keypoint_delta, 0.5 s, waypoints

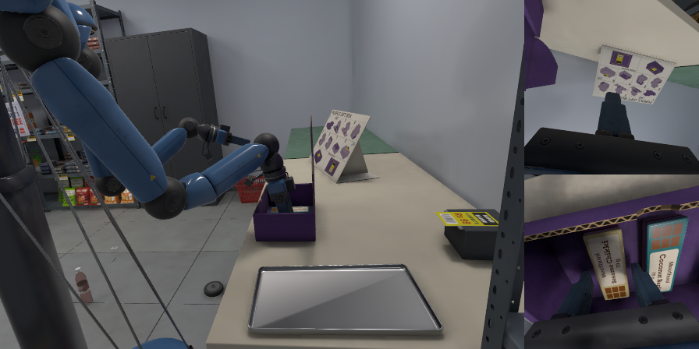R 42 384 838, 21 98 -3, 16 0 99, 59. L -81 207 1160, 89 38 24, -26 0 96, 0. Base. Camera 1222, -3 28 96, 100 9 0

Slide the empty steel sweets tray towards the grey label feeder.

R499482499499500505499500496 L500501499501499502501499502 B500500500
